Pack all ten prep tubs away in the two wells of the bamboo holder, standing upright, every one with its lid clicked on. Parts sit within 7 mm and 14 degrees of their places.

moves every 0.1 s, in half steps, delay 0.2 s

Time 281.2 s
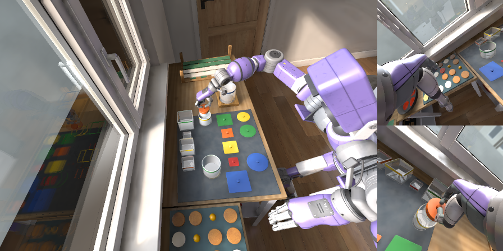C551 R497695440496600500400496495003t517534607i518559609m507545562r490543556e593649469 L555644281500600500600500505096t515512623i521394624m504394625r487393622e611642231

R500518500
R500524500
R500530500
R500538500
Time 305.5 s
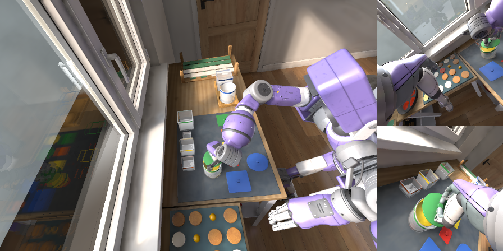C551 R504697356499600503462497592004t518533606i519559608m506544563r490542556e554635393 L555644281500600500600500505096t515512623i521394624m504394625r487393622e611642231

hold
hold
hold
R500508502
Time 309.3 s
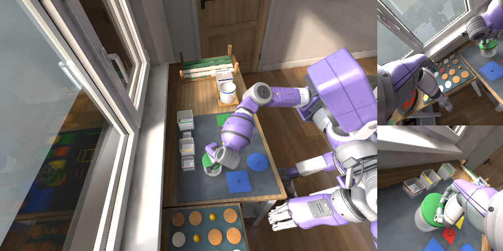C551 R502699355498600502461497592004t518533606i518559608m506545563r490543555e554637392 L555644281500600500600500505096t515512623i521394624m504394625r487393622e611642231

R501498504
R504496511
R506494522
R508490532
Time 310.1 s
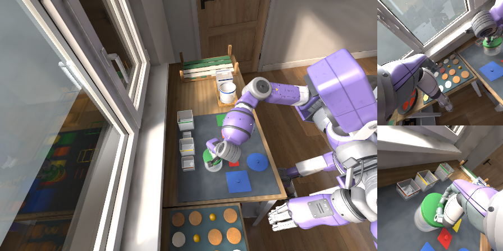C551 R505697363497600502461497592004t518533606i519559608m506545563r490543555e555633403 L555644281500600500600500505096t515512623i521394624m504394625r487393622e611642231

R522478586
R524478588
R524478590
R524478590
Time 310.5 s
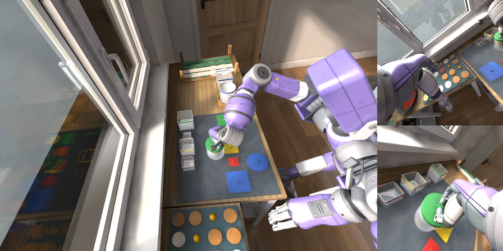C551 R509693380497600502461497592004t518533606i518559608m506545563r490543555e560628420 L555644281500600500600500505096t515512623i521394624m504394625r487393622e611642231

R524478588t500509496
R524478588e545492576
R524478588e546504578
R524478588e546518578
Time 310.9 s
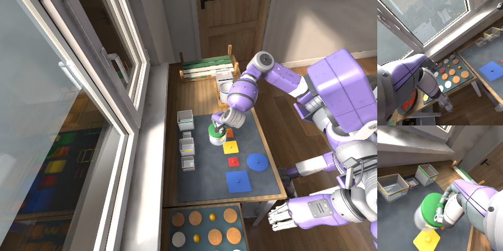C551 R514689399497600502461497592004t518533606i518559608m506545563r490543555e568626437 L555644281500600500600500505096t515512623i521394624m504394625r487393622e611642231

R524478588
R522480586e552524569
R524478588e552534567
R524478586e553540563
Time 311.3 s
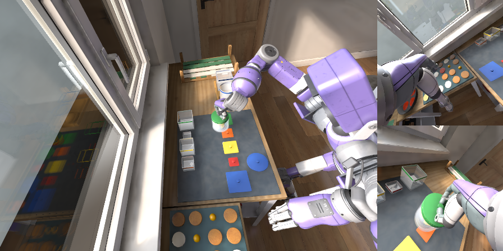C551 R519684418497600502461497592004t517533606i518559608m506545563r490543555e579631453 L555644281500600500600500505096t515512623i521394624m504394625r487393622e611642231

R524478588e554542557
R524478588e555544551
R522480588e555544545
R524480590e555546541
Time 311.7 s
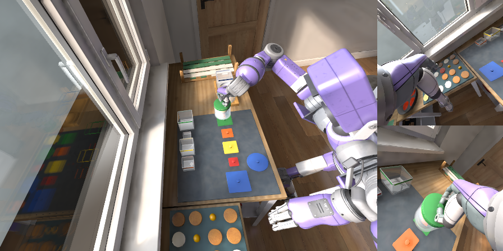C551 R524680434498600502461497592004t517533606i518559608m506545563r490543555e588637463 L555644281500600500600500505096t515512623i521394624m504394625r487393622e611642231

R524480588e551546534
R524480588e550538528
R522482586e547534523
R522484586
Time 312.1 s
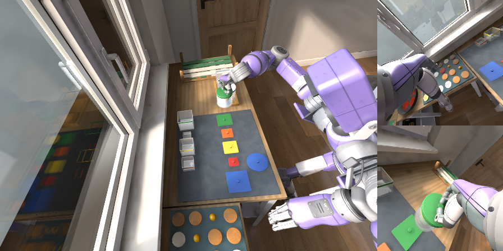C551 R530676455498600502461497592004t517533606i518559608m506545563r490543555e602649473 L555644281500600500600500505096t515512623i521394624m504394625r487393622e611642231

R524488586
R522490579
R520494569
R516498558
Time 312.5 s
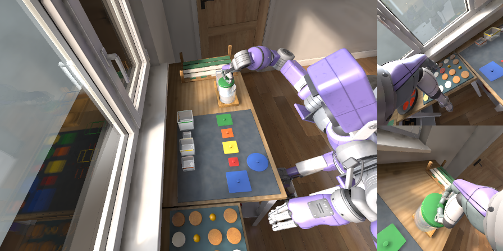C551 R534673471498600502461497592004t517533606i518559608m506545563r490543555e609653476 L555644281500600500600500505096t515512623i521394624m504394625r487393622e611642231

R511500547
R509502530
R506502520
R502502509
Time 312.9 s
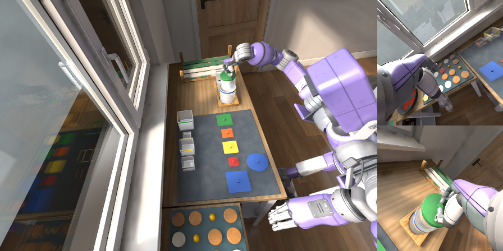C551 R537673485498600502461497592004t517533606i518559608m506545563r490543555e616657478 L555644281500600500600500505096t515512623i521394624m504394625r487393622e611642231

R499502504
hold
hold
hold
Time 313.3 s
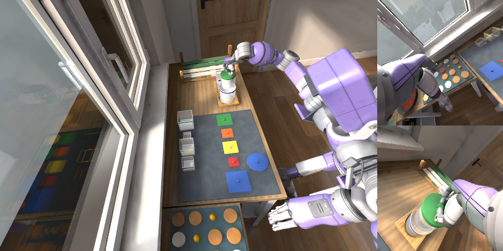C551 R538674487498600502461497592004t517533606i518559608m506545563r490543555e616657478 L555644281500600500600500505096t515512623i521394624m504394625r487393622e611642231

hold
hold
hold
hold
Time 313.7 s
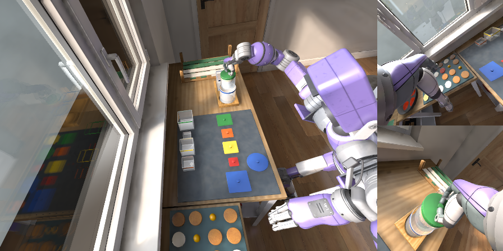C551 R538674487498600502461497592004t517533606i518559608m506545563r490543555e616657478 L555644281500600500600500505096t515512623i521394624m504394625r487393622e611642231

R500502500
R500508498
R500512498
R498510498
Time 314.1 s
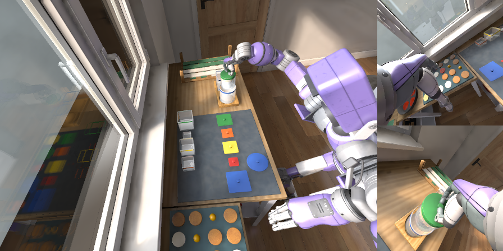C551 R538674487498600502461497592004t517533606i518559608m506545563r490543555e617657478 L555644281500600500600500505096t515512623i521394624m504394625r487393622e611642231

R498512500
R500516500
R500514500
R500510500
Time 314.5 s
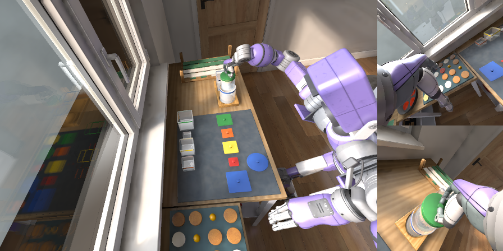C551 R538677486498600502461497592004t517533606i518559608m506545563r490543555e617658478 L555644281500600500600500505096t515512623i521394624m504394625r487393622e611642231

hold
hold
hold
hold
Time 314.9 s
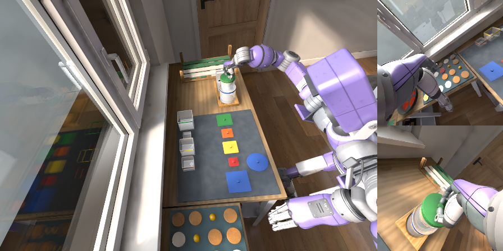C551 R538680486498600502461497592004t517533606i518559608m506545563r490543555e618658478 L555644281500600500600500505096t515512623i521394624m504394625r487393622e611642231

hold
hold
R500506498
R500516498
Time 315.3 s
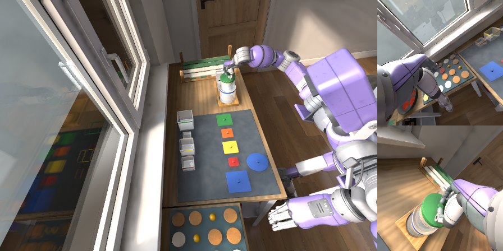C551 R538679486498600502461497592004t517533606i518559608m506545563r490543555e618658478 L555644281500600500600500505096t515512623i521394624m504394625r487393622e611642231

R502530500
R502542500
R502550500
R502552500
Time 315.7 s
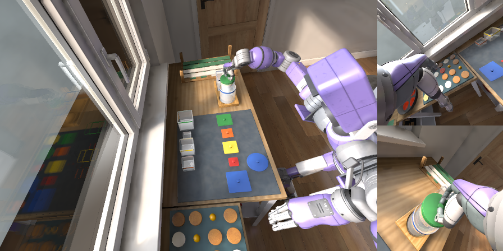C551 R538684486498600502461497592004t517533606i518559608m506545563r490543555e620660478 L555644281500600500600500505096t515512623i521394624m504394625r487393622e611642231

R502554500
R502552500
R500544500
R500536500
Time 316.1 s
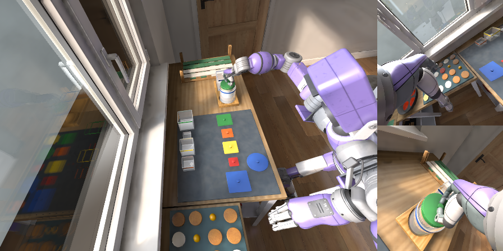C551 R538696486498600502461497592004t517533606i518559608m506545563r490543555e622661479 L555644281500600500600500505096t515512623i521394624m504394625r487393622e611642231

R500526500
R500516498
R500506498
hold
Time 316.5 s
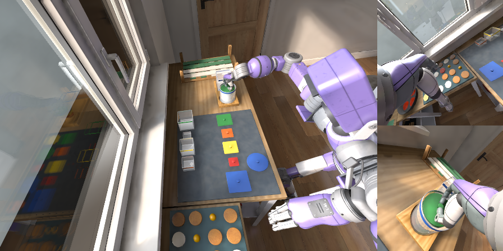C551 R538703486498600502461497592004t517533606i518559608m506545563r490543555e623662479 L555644281500600500600500505096t515512623i521394624m504394625r487393622e611642231

hold
Rt501504498i501495498
Rt500501500i500499500
Rt500499500i500501500
R500496500t500498500i500502500
R500488498t500497500i500502499
R500480492500498500500i500502499
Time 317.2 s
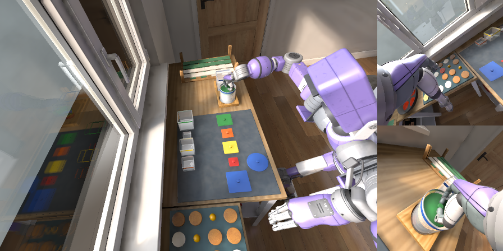C551 R538703486498600502461497592006t517532607i518560609m506545563r490543555e623662479 L555644281500600500600500505096t515512623i521394624m504394625r487393622e611642231

R499474473t500499500i499503500m500499503r500499502
R498472455500498500500i499502500m500499507r500499505
R499478429500496500500m500498507r500499506
R499488408m500499507r500499505
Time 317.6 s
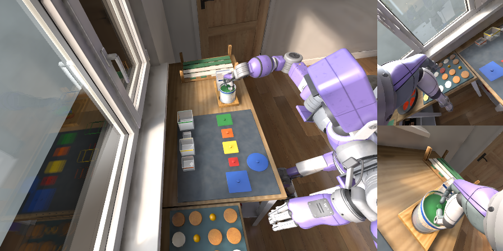C551 R538700484497600502460497592009t517530607i518563608m506545564r490543556e622661479 L555644281500600500600500505096t515512623i521394624m504394625r487393622e611642231

R504504395500496498500r500499505
R506514383500494498500r500498504
R511520378498494498500m500501502r500499503
R513524376498494500500
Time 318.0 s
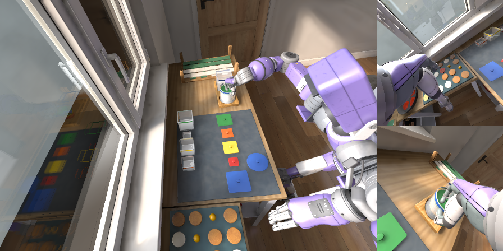C551 R538698463497600503458496590009t517530607i518564608m506543573r490541564e613659477 L555644281500600500600500505096t515512623i521394624m504394625r487393622e611642231

R518526373500494500500
R522524372500494498500e405486464
R526524364498494498500e392480449
R528524363498494498500e383468431
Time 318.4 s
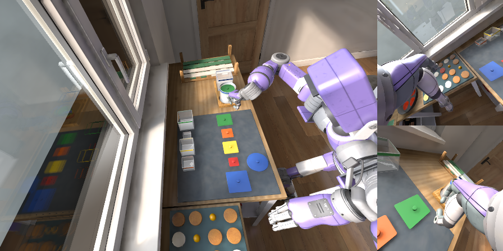C551 R542703437497600503454496589009t517530607i518564608m506544574r490540566e596657472 L555644281500600500600500505096t515512623i521394624m504394625r487393622e611642231

R531526357e373458405 Le500500500
R536524354498494500500e375436373
R540526353498494498500e389418347
R544526354500494498500e408406318
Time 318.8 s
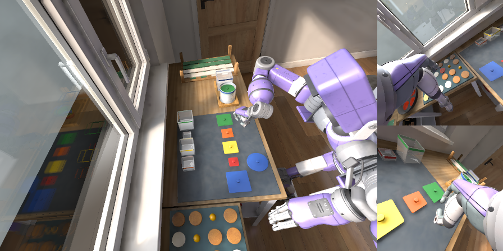C551 R547707411498600503451496587009t517530607i518564608m506544574r490540566e577652459 L555644281500600500600500505096t515512623i521394624m504394625r487393622e611642231

R545526360e432434310
R541524367498498500500e460454322
R537526393498498498500e478484357
R527522424498496498500e490504404
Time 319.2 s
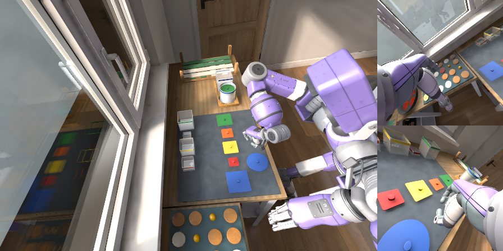C551 R557713377497600504447495585009t517530607i518564608m506544574r490540566e555634414 L555644280500600500600500505096t515512623i521394624m504394625r487393622e611642231

R515514454
R506510479
R499504494
R498502498
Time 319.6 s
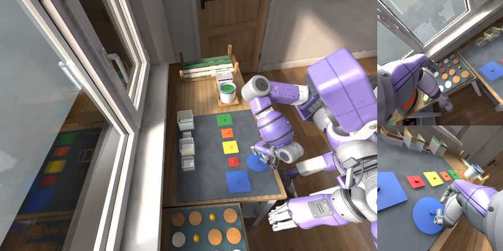C551 R562717364498600504445496584009t517530607i518564608m506544574r490540566e554635400 L555644281500600500600500505096t515512623i521394624m504394625r487393622e611642231

hold
hold
R500510500t501499500i500501500
R500520500
R498526500t500499500
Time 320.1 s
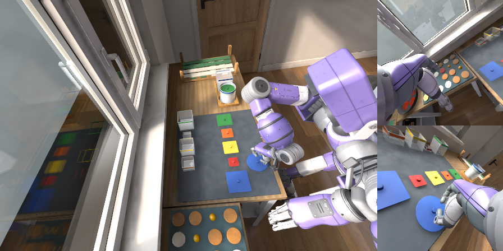C551 R562718363498600503445497584009t517530607i518564608m506544574r490540566e554636399 L555644281500600500600500505096t515512623i521394624m504394625r487393622e611642231

R498528500
R500526500
R500522500
R500516500
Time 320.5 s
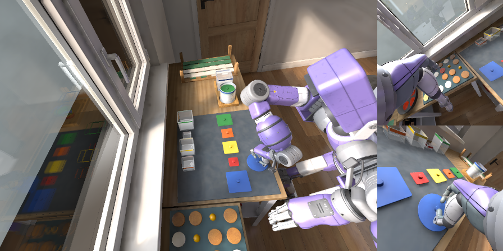C551 R562723363498600503445497584010t517529607i518565608m506544574r490540566e553639398 L555644281500600500600500505096t515512623i521394624m504394625r487393622e611642231

R500512500
hold
hold
hold
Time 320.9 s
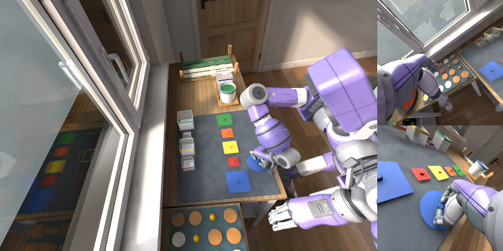C551 R562726363498600503445497584010t517529606i518565608m506544574r490540566e552642397 L555644281500600500600500505096t515512623i521394624m504394625r487393622e611642231

Rt500505500i500495500
hold
Ri501495500
Rt501501500i501495500
Rt500498500i500499500
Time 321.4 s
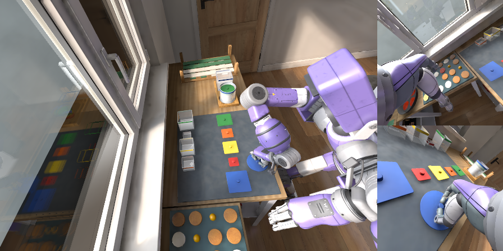C551 R562726363498600503445497584005t517532606i518561608m506544574r490540566e552642397 L555644281500600500600500505096t515512623i521394624m504394625r487393622e611642231

Rt500500499i500498499m500500499r500500499
Rt501504498i501496498m500500497r500500497
Rt501505498i501495498
Rt501505498i501494498m500500497r500500497
R500500500t501505498m500500497r500500497
R499496504m500500497
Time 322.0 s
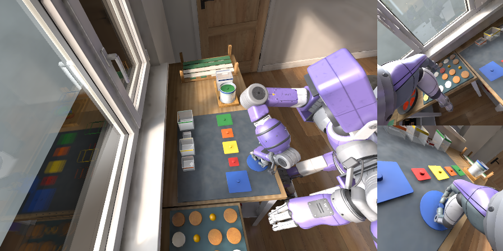C551 R562726363498600503445497584004t518533606i519559607m506544572r490540563e552642397 L555644281500600500600500505096t515512623i521394624m504394625r487393622e611642231

R498490510m500500497r500500497
R495480526500502500500
R491472545t500505498i501494497m500500497r500501497
R485466570500504500500
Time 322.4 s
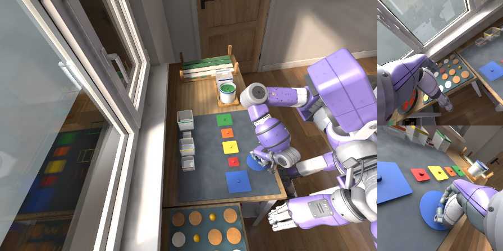C551 R561725364498600503445497584004t518533606i518559608m506544568r490540560e552640400 L555644280500600500600500505096t515512623i521394624m504394625r487393622e611642231

R480464594500504500500m500500497r500501498e529460607
R480464608500504500500
R479466612502504500500
R478466618502506500500m500501498r500501499
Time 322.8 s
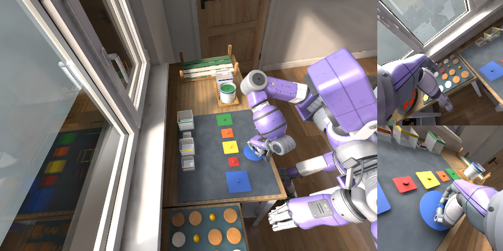C551 R558718380498600503448497585004t518533606i518559608m506544565r490542557e558633422 L555644281500600500600500505096t515512623i521394624m504394625r487393622e611642231

R476466616e582520646
R473464619500506500500e599550653
R477466622e614568640
R479468620502504500500e617576614
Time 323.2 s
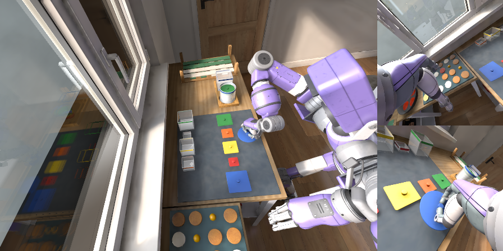C551 R553710405499600503450497587004t518533606i518559608m506545562r490543556e576636453 L555644280500600500600500505096t515512623i521394624m504394625r487393622e611642231

R479466620502506502500e617578589
R477466620502506502500e609564561
R475466621502506500500e599554547
R476466618502506500500e582544532
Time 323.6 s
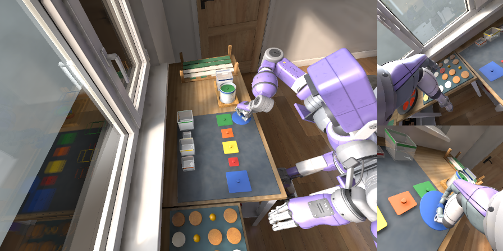C551 R549703430499600502454498589004t518533606i518559608m506545562r490543556e601651473 L555644281500600500600500505096t515512623i521394624m504394625r487393622e611642231

R477466620502506500500
R477468622
R475470621502504502500
R476476616502506502500
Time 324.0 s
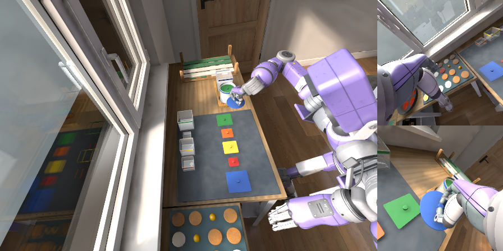C551 R544696455499600502457498590004t518533606i518559608m506545562r490543556e616659478 L555644281500600500600500505096t515512623i521394624m504394625r487393622e611642231

R478480606
R479488588502504500500
R483494566
R488500541
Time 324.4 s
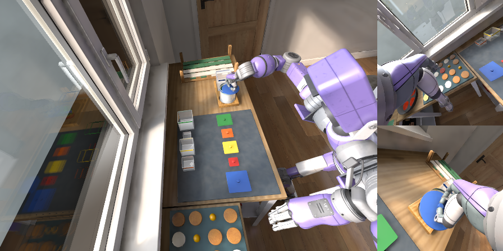C551 R540692479499600502460497592004t518533606i518559608m506545562r490543556e621661478 L555644281500600500600500505096t515512623i521394624m504394625r487393622e611642231

R494502521
R497502507
hold
hold
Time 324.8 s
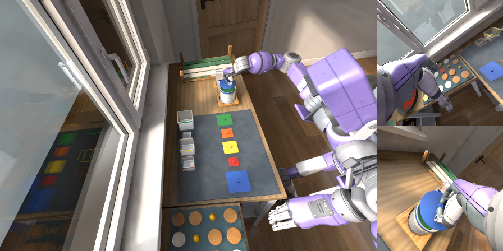C551 R538692487499600503461497592004t518533606i518559608m506545562r490543556e621661478 L555644281500600500600500505096t515512623i521394624m504394625r487393622e611642231

hold
R500508498
R500516498500500502500
R500520498498500502500
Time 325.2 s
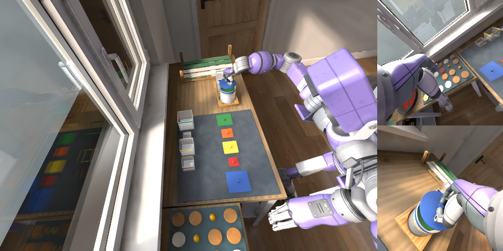C551 R538693486499600503461497592004t518533606i518559608m506545562r490543556e621661478 L555644281500600500600500505096t515512623i521394624m504394625r487393622e611642231

R502522500
R500522500
R500518500
R500512500
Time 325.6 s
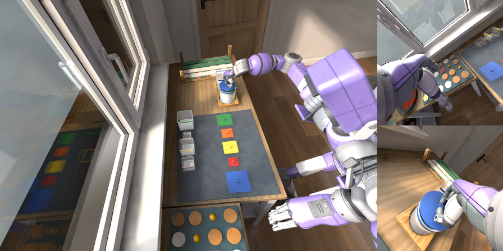C551 R538697486498600502461497592004t518533606i518559608m506545562r490543556e622662478 L555644281500600500600500505096t515512623i521394624m504394625r487393622e611642231

R500510500
R500508500
R500508500
R500514500
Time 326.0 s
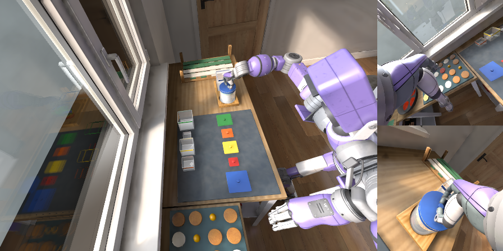C551 R538699486498600502461497592004t518533606i519559608m506545562r490543556e622662479 L555644281500600500600500505096t515512623i521394624m504394625r487393622e611642231

R500520500
R500528500
R500534500
R500538502
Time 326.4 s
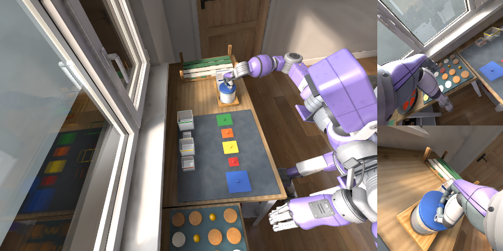C551 R538700486497600503461496592004t518534605i519560607m506545562r490543556e623662479 L555644280500600500600500505096t515512623i521394624m504394625r487393622e611642231

R500538502
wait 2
R500526502t501506499i501490498
R500514502i501490497
R500506502
